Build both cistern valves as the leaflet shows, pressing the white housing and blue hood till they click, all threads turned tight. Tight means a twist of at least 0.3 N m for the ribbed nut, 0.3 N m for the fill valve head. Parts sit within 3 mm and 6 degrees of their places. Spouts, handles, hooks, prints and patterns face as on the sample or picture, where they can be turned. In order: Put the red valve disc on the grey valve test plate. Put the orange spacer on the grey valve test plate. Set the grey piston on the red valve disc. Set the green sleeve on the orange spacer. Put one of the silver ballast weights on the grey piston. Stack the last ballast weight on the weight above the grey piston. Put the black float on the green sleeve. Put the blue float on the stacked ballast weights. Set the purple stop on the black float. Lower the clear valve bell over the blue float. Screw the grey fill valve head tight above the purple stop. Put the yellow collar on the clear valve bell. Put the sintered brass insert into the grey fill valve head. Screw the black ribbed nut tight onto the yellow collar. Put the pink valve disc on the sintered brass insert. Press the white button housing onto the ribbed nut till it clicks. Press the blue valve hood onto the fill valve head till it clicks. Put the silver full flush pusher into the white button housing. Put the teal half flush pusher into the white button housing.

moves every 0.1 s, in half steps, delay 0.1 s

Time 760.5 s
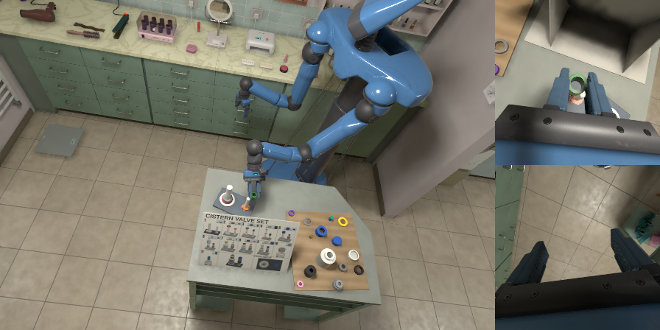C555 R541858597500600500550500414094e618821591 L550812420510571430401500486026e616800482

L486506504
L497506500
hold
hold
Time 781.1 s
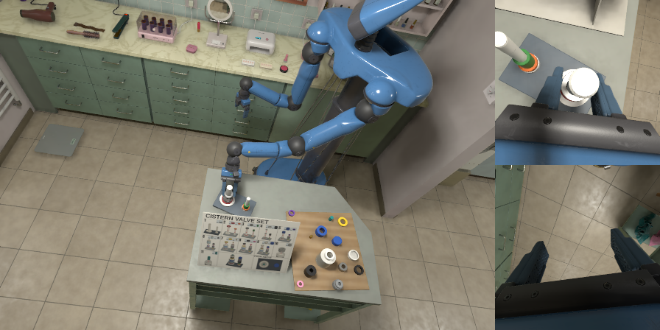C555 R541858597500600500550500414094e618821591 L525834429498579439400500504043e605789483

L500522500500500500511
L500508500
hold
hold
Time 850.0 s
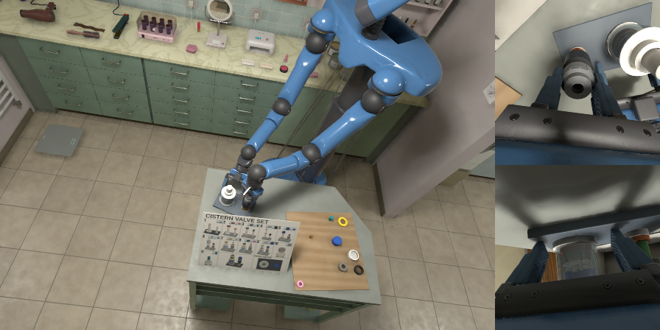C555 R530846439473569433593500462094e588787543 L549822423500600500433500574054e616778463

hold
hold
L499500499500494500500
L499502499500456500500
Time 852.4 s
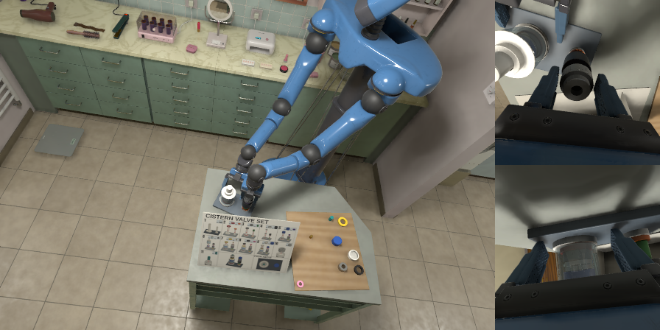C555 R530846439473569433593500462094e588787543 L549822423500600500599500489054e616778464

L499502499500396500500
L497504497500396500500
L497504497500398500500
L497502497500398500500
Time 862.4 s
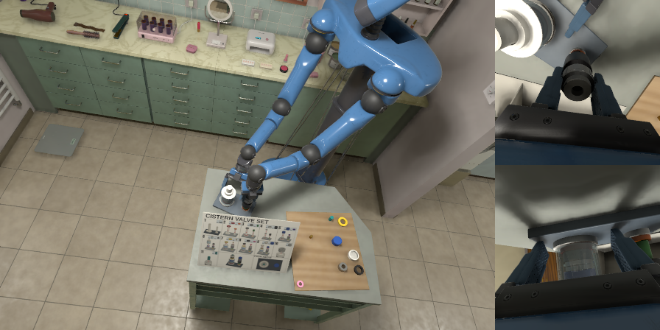C555 R529846439473569433593500462094e588787543 L549823423500600500600500490044e616778464

L500502500500602500500
L500502500500602500500
L500502500500602500500
L500502500500602500500
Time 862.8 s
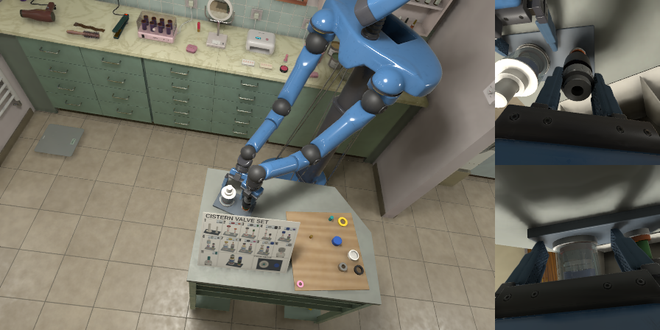C555 R529846439473569433593500462094e588787543 L549823423500600500565500424044e616778464

L500502500500602500500
L500502500500598500500
L500502500500582500500
L500502500500566500500
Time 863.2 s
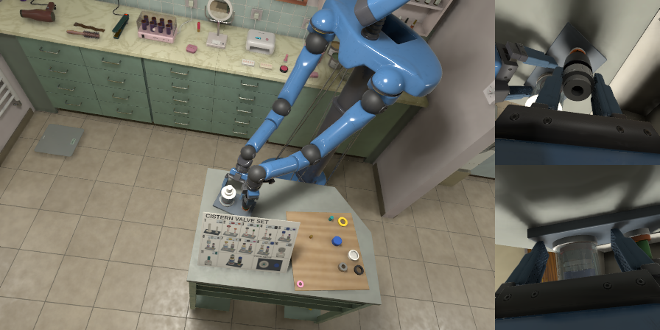C555 R529846439473569433593500462094e588787543 L549823423500600500491500400044e616778463

L500502500500558500500
L500502500500556500500
L500502500500556500500
L500502500499552499500
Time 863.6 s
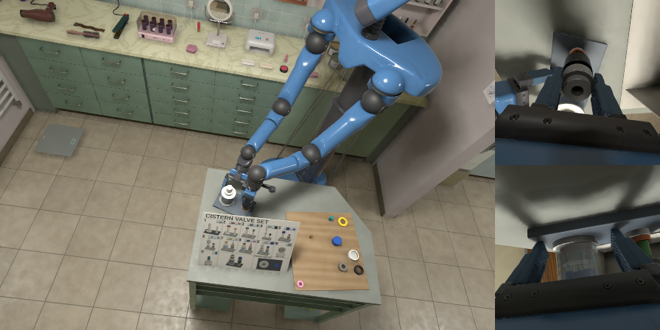C555 R529846439473569433593500462094e588787543 L549823423500600500456500410044e616778463

L500502500499532499500
L500502500500512500500
hold
hold
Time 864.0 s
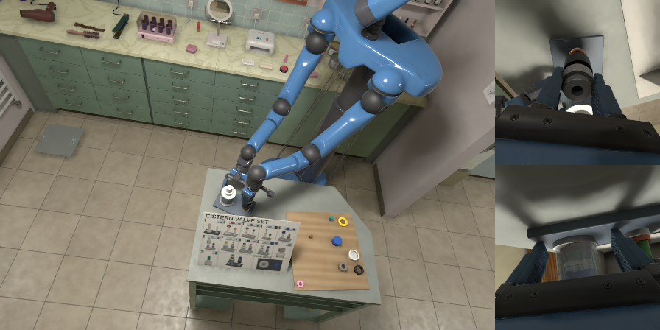C555 R529846439473569433593500462094e588787543 L549823423500600500439500421044e616778463

L500502500500522500500
L500502500500542500500
L500502500500548500500
L500502500500546500500
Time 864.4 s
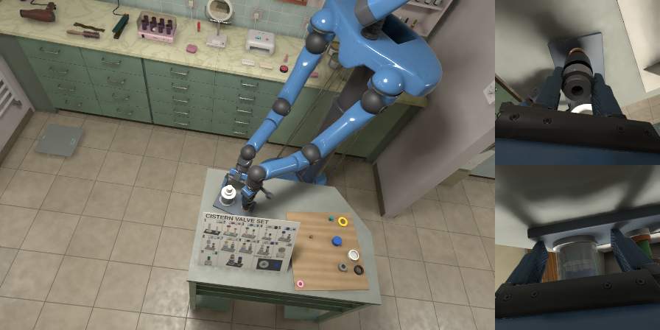C555 R529846439473569433593500462094e588787543 L549823422500600500425500434044e616778463

L500502500500528500500
L500502500500510500500
hold
hold
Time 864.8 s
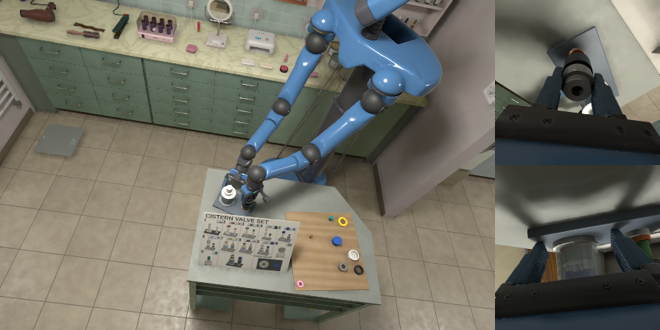C555 R529846439473569433593500462094e588787543 L549823422500600500415500448044e616778463

L500502500500520500500
L500502500500542500500
L500502500500548500500
L500502500500544500500
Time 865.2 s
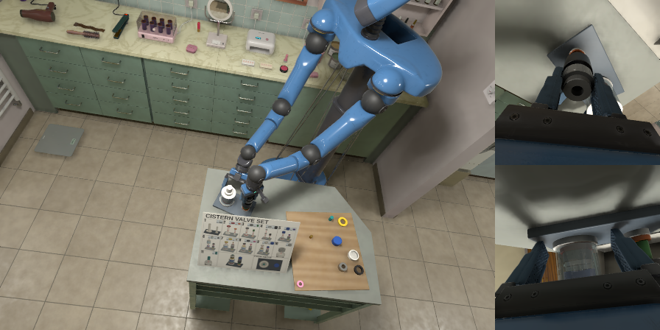C555 R529846439473569433593500462094e588787543 L549823422500600500406500466044e616778463

L500502500500528500500
L501502501500512500500
hold
hold
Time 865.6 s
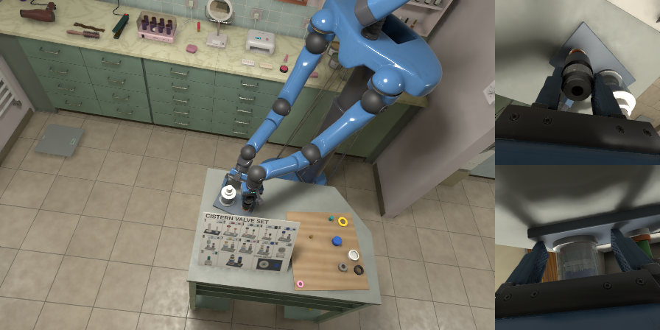C555 R529846439473569433593500462094e588787543 L549823422500600500402500482044e616778463

L501502501500520500500
L500502500500540500500
L501502501500548500500
L501502501500546500500
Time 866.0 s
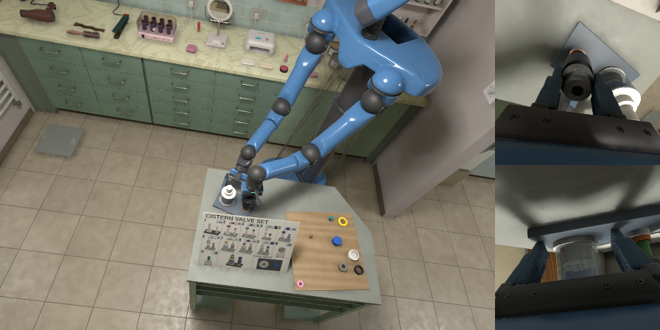C555 R529846439473569433593500462094e588787543 L549823422500600500400500501044e616778463

L501502501500530500500
hold
hold
L501502501500520500492
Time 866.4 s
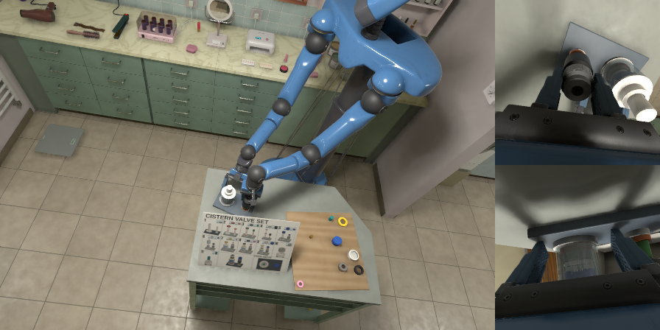C555 R529846439473569433593500462094e588787543 L549823422500600500402500519044e616778464

L501502501501542499500
L501502501501548499500
L501502501501546499500
L501502501501530499500
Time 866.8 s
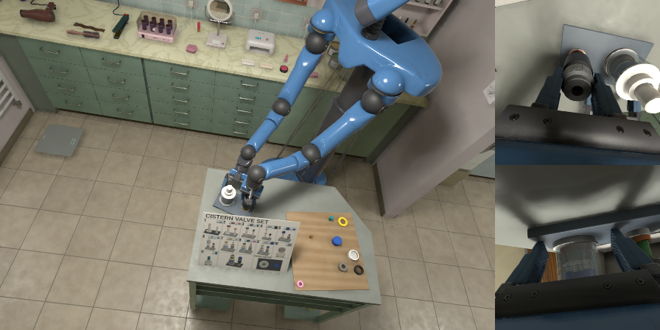C555 R529846439473569433593500462094e588787543 L549823422500600500413500549043e616778464

hold
hold
hold
hold
L501502501501516499500
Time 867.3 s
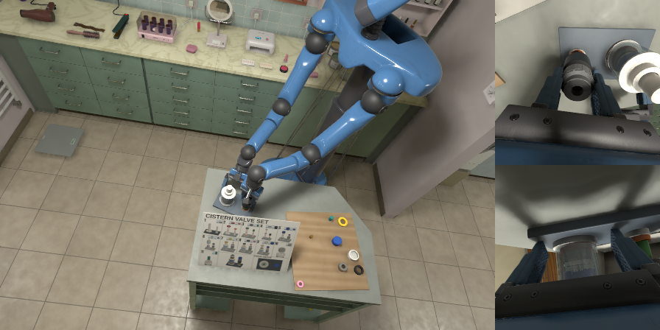C555 R529846439473569433593500462094e588787543 L549823422500600500415500553043e616778464

L501502501501532499500
L501502501501538499500
L501502501500536500500
L501502501500524500500
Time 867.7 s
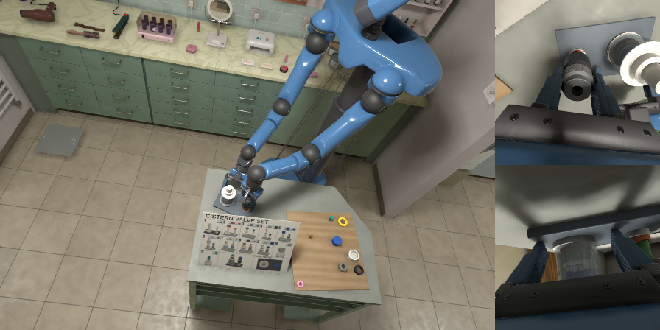C555 R529846439473569433593500462094e588787543 L549823423500600500427500568044e616778464

L500502500501514499500
hold
hold
L500502500500506500510
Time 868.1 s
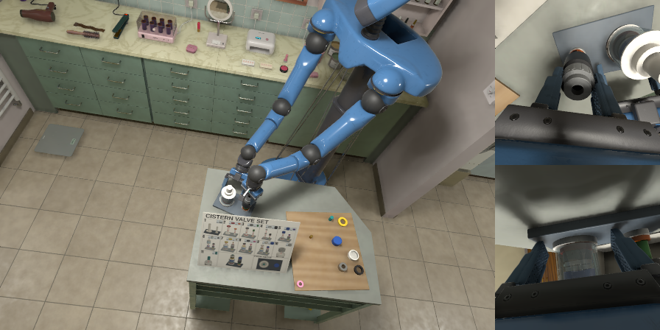C555 R530846439473569433593500462094e588787543 L549823423500600500431500573044e616778464

hold
hold
hold
hold
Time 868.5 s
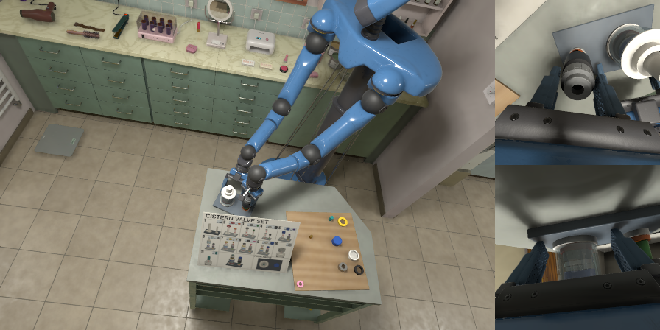C555 R530846439473569433593500462094e588787543 L549823423499600500432500574054e616778464

hold
hold
hold
hold
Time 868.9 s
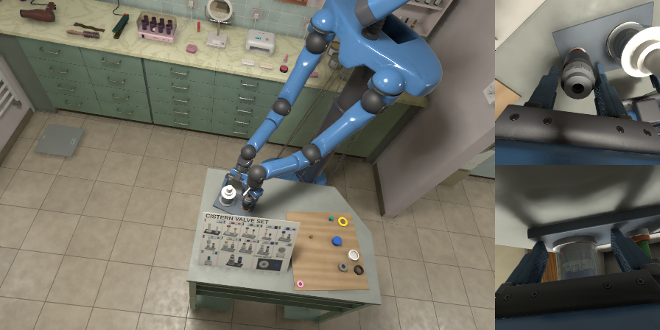C555 R530846439473569433593500462094e588787543 L549823423500600500433500574054e616778464

L496504496
L494504495
hold
hold
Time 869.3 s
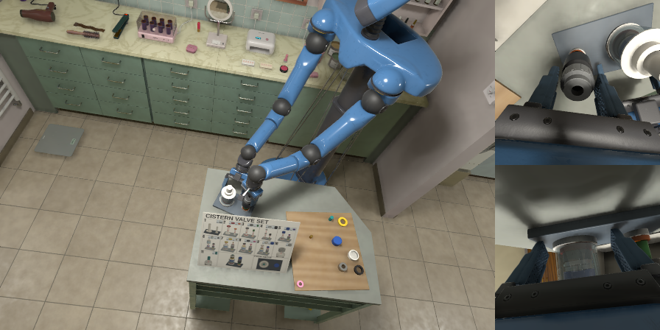C555 R530846439473569433593500462094e588787543 L549823423499600500433500574054e616778463

hold
L497490497499500501500
L497478497496500504500
L497466497492500512500
L501460499487498521506
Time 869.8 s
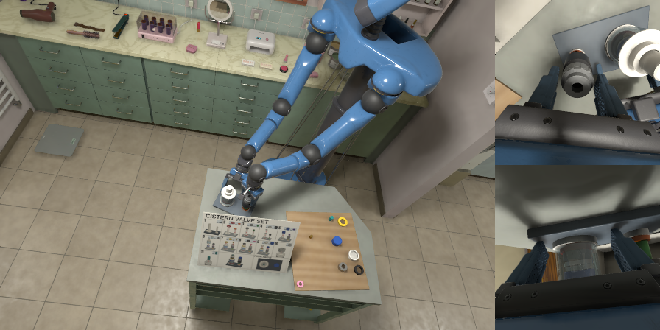C555 R530846439473569433593500462094e587787543 L548820422496600497433500574054e617780465

L524458497486490522500
L548460494487480518500
L567478490489472512500
L580498488492466506500
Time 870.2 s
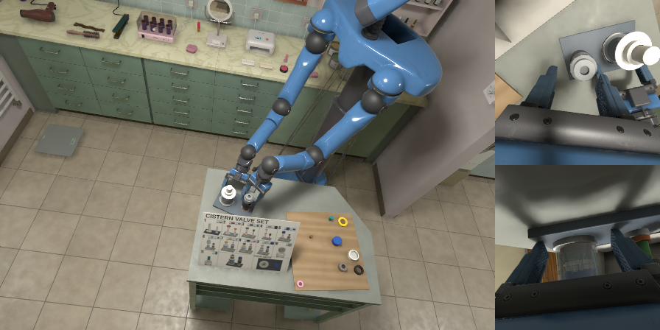C555 R530846439473569433593500462094e587787543 L558810422482597484424496565060e628790469

L587512486495464503500
L589516488496464502500
L589518488496464502500
L589518488494464500500
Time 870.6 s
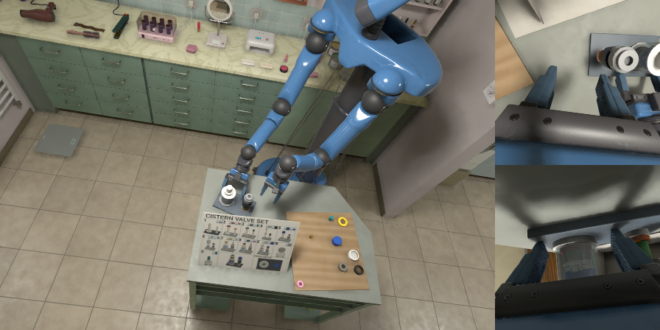C555 R530846439473569433593500462094e587787543 L578812420484596475409496542060e642798475

L589518488494464500500
L589518488494464500500
L589518488496464499500
L589518491494464498500
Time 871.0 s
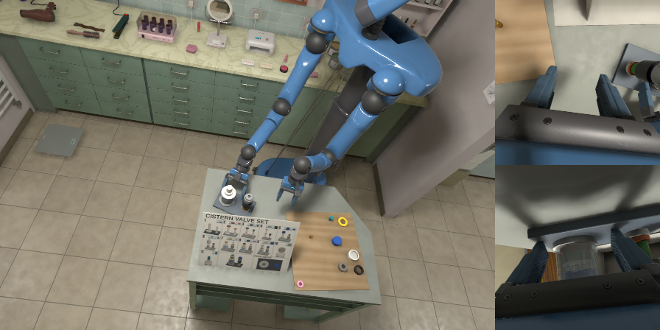C555 R530846439473569433593500462094e587787543 L596815418490594469402496519060e654803481

L589518491494464498500
L589516488496464496500
L589516488496464496500
L590516489496464496500
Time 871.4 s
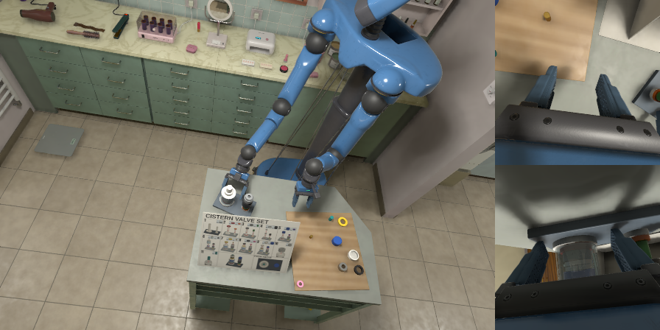C555 R530846439473569433593500462094e587787543 L617819416501593464400498491060e663806488

L592516490496464496500
L592516490496464496500
L592516490496464496500
L590516489497464497500
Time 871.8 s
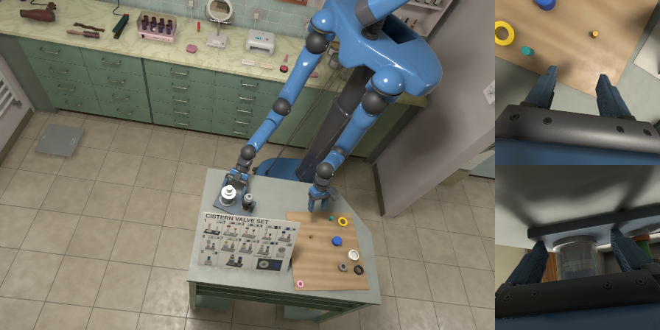C555 R530846439473569433593500462094e587787543 L637822414513592463407499464060e670807494

L592516490497462497500
L593518492498462496500
L593520492497464497500
L593522492497464497500
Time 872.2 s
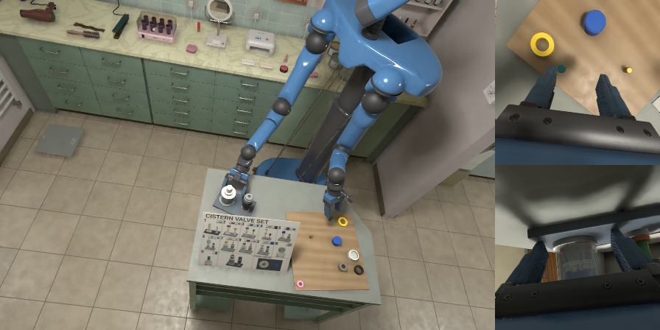C555 R530846439473569433593500462094e587787543 L659826413524591466420499439060e673807499

L586528491500466497500
L573534493504472498500
L551536494504480501500
L528532496503488500500
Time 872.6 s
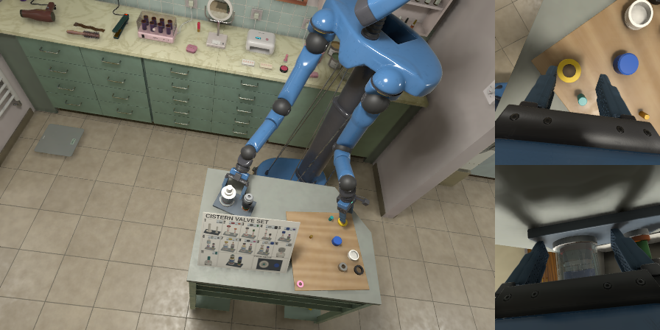C555 R530846439473569433593500462094e587787543 L678833411532591474438500422060e673807500

L513522498501494499500
L501512499
L497506497
hold
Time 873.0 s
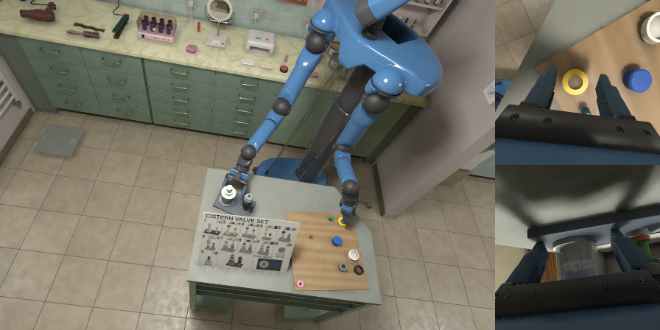C555 R530846439473569433593500462094e588787543 L680836411533591476440500420060e673807501

hold
hold
hold
L499500499
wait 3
L497512497
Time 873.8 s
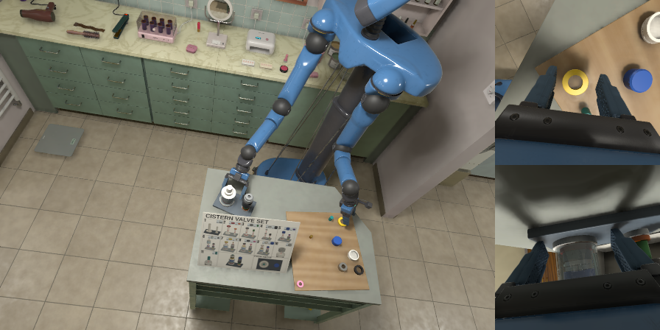C555 R530846439473569433593500462094e588787543 L680836411533591475440500420060e673807501

L497524497
L497542497
L496552496
L497544497
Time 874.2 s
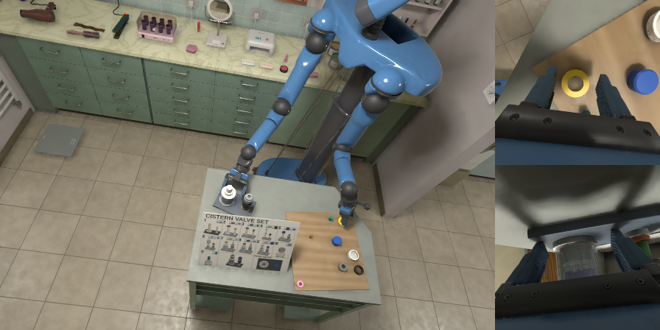C555 R530846439473569433593500462094e588787543 L680844411533591476440500420060e673807502

L497530497
L496516499
L497504500
L499500499
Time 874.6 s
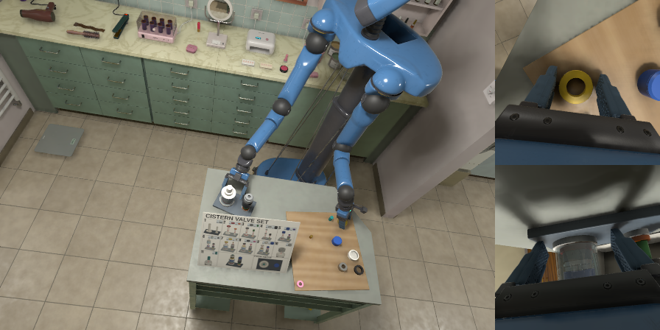C555 R530846439473569433593500462094e588787543 L679848411533591476440500420060e673806503

L497500497500500500460
L497500497500500500460
L497500497500500500460
L499502499
hold
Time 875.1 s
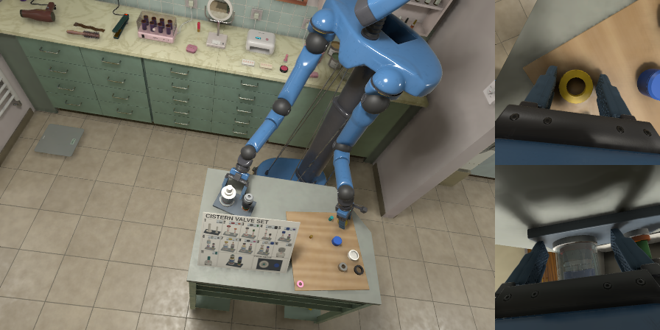C555 R530846439473569433593500462094e588787543 L679848411533591475440500420050e673806503

L499502499500500500460
L497498497500500500490
L497488497501500499490
L496474496500500500490
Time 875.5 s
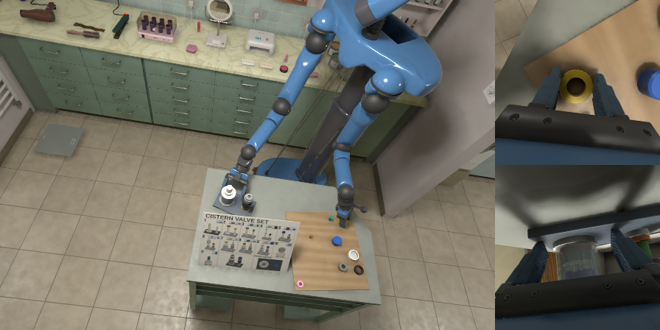C555 R530846439473569433593500462094e588787543 L679846411533591475440500420048e673806503

L486452498500502500500
L470436500500506500500
L439440505499510501500
L413452508499514501500
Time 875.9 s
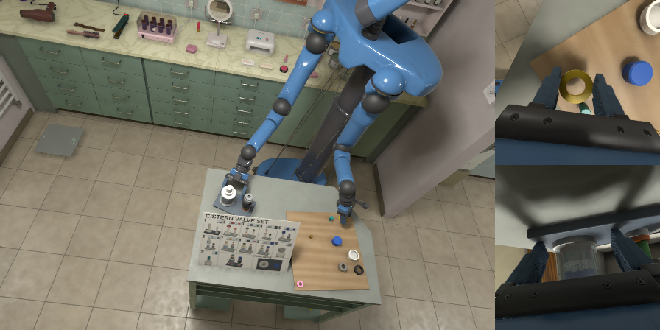C555 R530846439473569433593500462094e588787543 L673835412531591473437499423048e673807501

L399466509499518501500
L394476508497520503500
L391480508496520504500
L390480509498520506500
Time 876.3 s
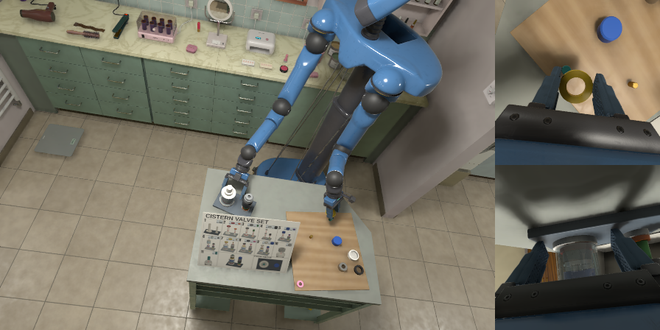C555 R530846439473569433593500462094e588787543 L647827415524591466425495434048e672807497

L392480511498522506500
L391480508498522506500
L390480509498520506500
L390480509498520506500
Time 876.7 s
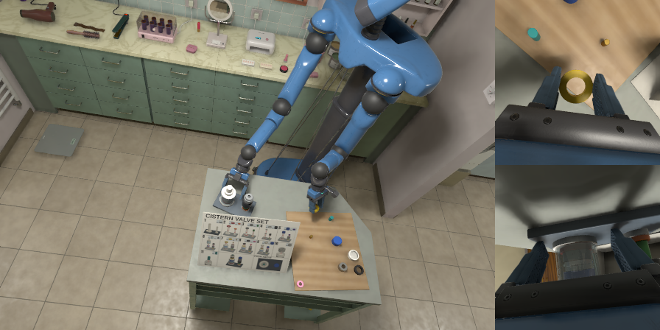C555 R530846439473569433593500462094e588787543 L624822417515591461416491447048e666806491

L390480509499520504500
L390480509499520504500
L391480508500520503500
L393480509501520501500
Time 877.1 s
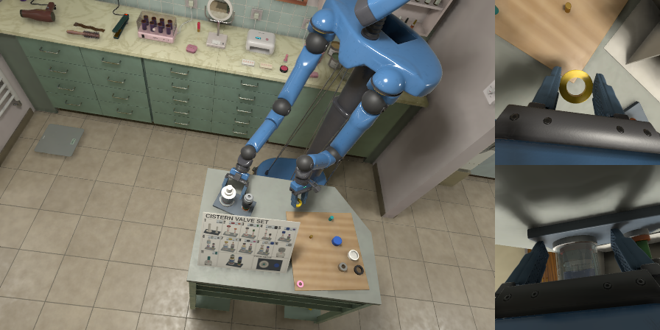C555 R530846439473569433593500462094e588787543 L600817420507591458409489460048e655804485

L393480509501520501500
L393480509499518501500
L393480509500518500500
L392480511501520499500
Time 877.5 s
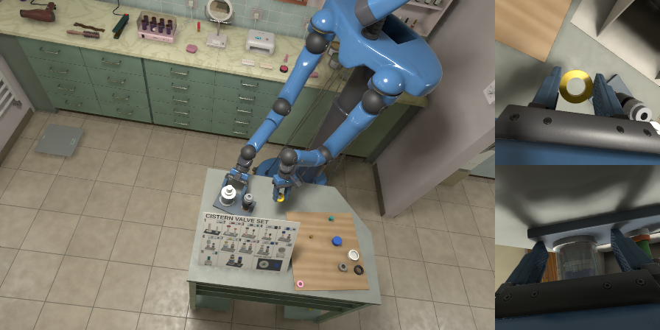C555 R530846439473569433593500462094e588787543 L577812422501591458404489474048e640799480

L394480510501518499500
L396480509501518496500
L396480509502518494500
L394480510502516494500
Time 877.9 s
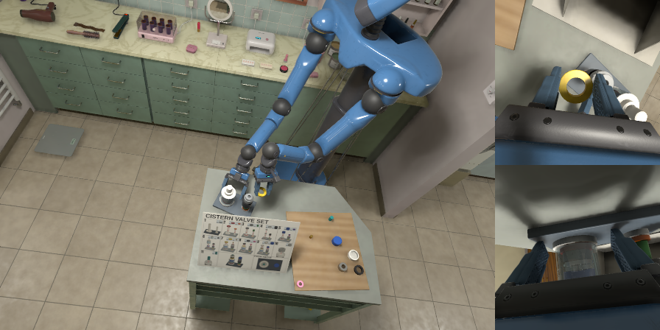C555 R530846439473569433593500462094e588787543 L557808425499591459401493485048e623789477

L393482512500516494500
L394486510500518494500
L401494509502518494500
L411504507502514494500
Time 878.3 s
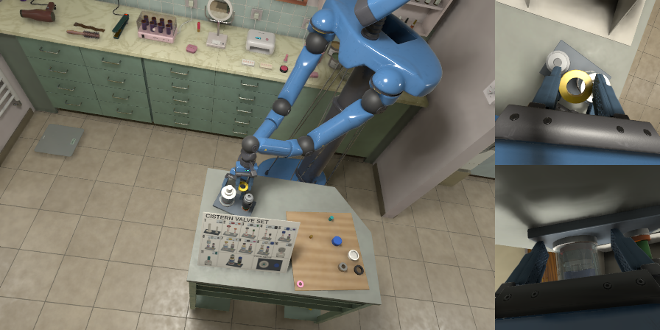C555 R530846439473569433593500462094e588787543 L535805427499591459400498498048e607775476

L435516504500510497500
L460522502499506499500
L482520500500504500500
L493514496
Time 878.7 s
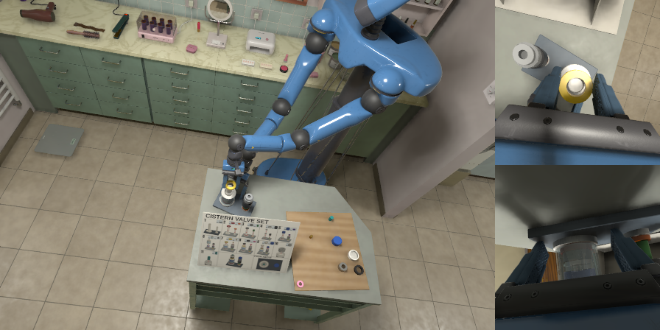C555 R530846439473569433593500462094e588787543 L525808429499591459400500503048e601767476

hold
hold
L497504497
hold
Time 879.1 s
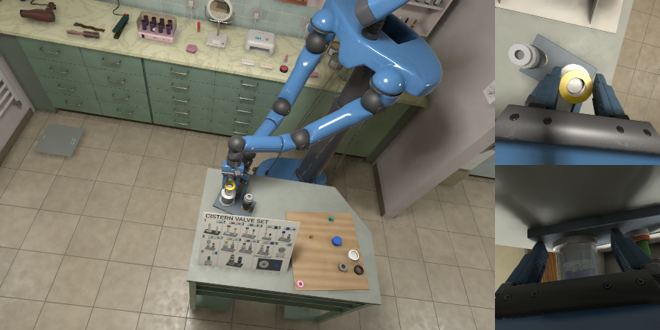C555 R530846439473569433593500462094e588787543 L525809428498591459400500503048e601767476

hold
L497510500
L499518501
L499524501
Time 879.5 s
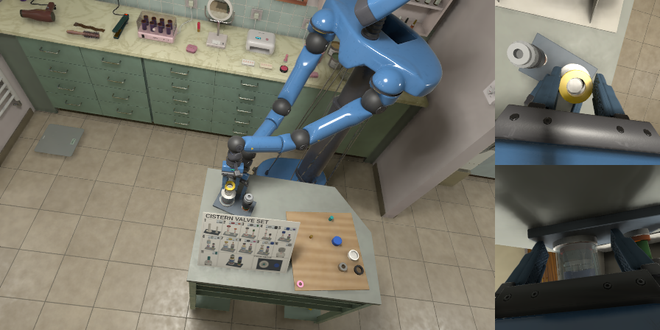C555 R530846439473569433593500462094e588787543 L525811429499591459400500503048e601767476

L497526500
L499534499501500499500
L499540499
L497534497
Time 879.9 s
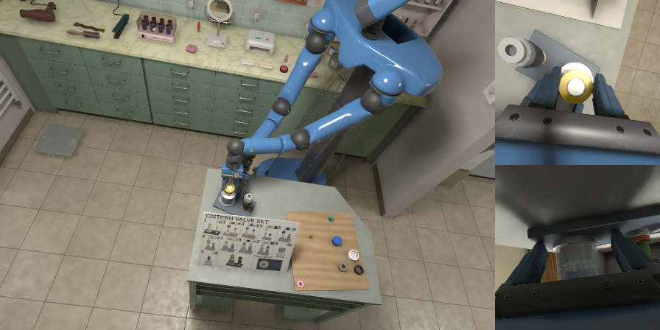C555 R530846439473569433593500462094e588787543 L525817429499592460400500503048e601768476

L497524497500500500512
L499514499
L499506499
hold
